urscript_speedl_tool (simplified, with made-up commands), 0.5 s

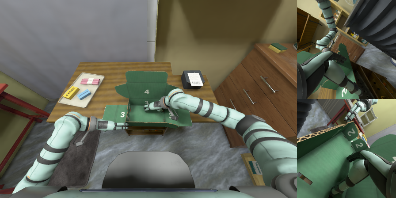R 31 545 263, -1 99 17, -99 -2 10, 81, tips 13 -11 103, 18 89 104, 4 90 105. L -159 515 151, 27 94 21, -96 27 -1, 81, tips 13 11 103, 18 -89 104, 3 -90 105. Base. Head 0 48. Camera 1317, 0 84 54, 100 0 0

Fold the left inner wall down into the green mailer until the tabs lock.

right: speedl(in_tool([0.001, 0.000, -0.001, 0.00, 0.00, 0.00]), a=5)
right: rq_move(30)
right: set_thumb([0.003, 0.008, 0.001])
right: set_index([0.001, -0.017, 0.004])
right: set_middle([0.000, 0.000, 0.000])
left: speedl(in_tool([0.008, 0.006, -0.001, 0.00, 0.00, 0.00]), a=5)
left: rq_move(0)
left: set_thumb([0.000, 0.000, 0.000])
left: set_index([0.000, 0.000, 0.000])
left: set_middle([0.000, 0.000, 0.000])
set_base([0.000, 0.000, 0.000])
set_head([0.00, 0.00])
